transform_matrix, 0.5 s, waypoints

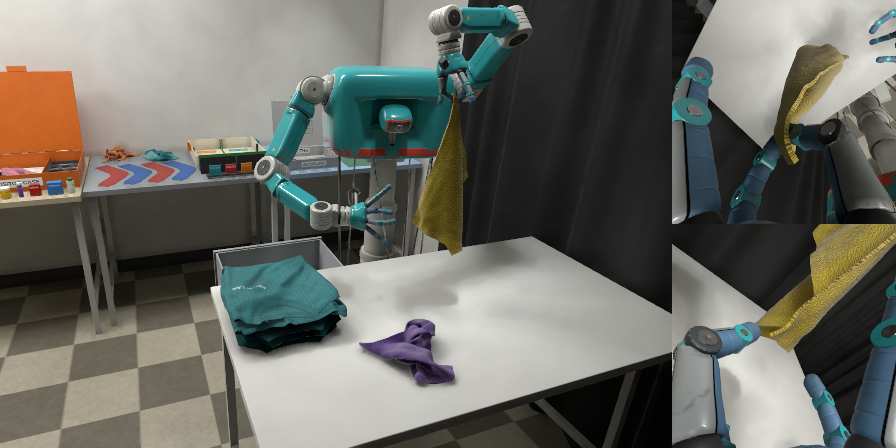R 411 -76 1055, 13 99 0, 99 -13 0, 56, tips 0 -35 123, 96 0 109, 0 35 123, -93 0 111. L 442 76 1408, 16 21 -97, 22 -96 -17, 0, tips 0 6 119, 76 0 122, 0 -6 120, -83 0 119. Base. Camera 1773 -472 1615, -91 15 -39, 15 99 3
right matrix: -0.002 0.991 0.131 0.411 -0.004 -0.131 0.991 -0.076 1.000 0.001 0.004 1.055; gripper: 0.056; thumb: 0.000 -0.035 0.123; index: 0.096 0.000 0.109; middle: 0.000 0.035 0.123; ring: -0.093 0.000 0.111
left matrix: 0.962 0.220 0.160 0.442 0.186 -0.961 0.205 0.076 0.199 -0.168 -0.966 1.408; gripper: 0.000; thumb: 0.000 0.006 0.119; index: 0.076 0.000 0.122; middle: 0.000 -0.006 0.120; ring: -0.083 0.000 0.119
base: 0.000 0.000 0.000

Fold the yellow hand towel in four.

right matrix: 0.002 0.959 0.282 0.398 0.019 -0.282 0.959 -0.041 1.000 0.004 -0.018 1.053; ring: -0.097 0.000 0.108
left matrix: 0.962 0.221 0.160 0.442 0.186 -0.961 0.205 0.076 0.199 -0.168 -0.966 1.409; thumb: 0.000 -0.009 0.108; middle: 0.000 0.018 0.100; ring: -0.085 0.000 0.117
